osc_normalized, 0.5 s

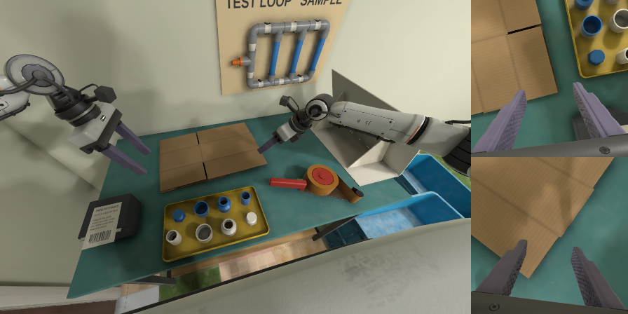R 554 -254 862, 34 35 -87, 52 -85 -14, 66. L 497 179 970, -5 -30 -95, -100 5 3, 69. Base. Head -14 50. Camera 144 -19 1338, 62 -16 -77, -24 -97 0

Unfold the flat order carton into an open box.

[0.393, 0.119, 0.026, 0.001, 0.220, -0.487, -0.03, 0.526, 0.193, -0.469, 0.298, -0.036, 0.117, -0.08, 0.000, 0.000, 0.000, 0.000, 0.000]
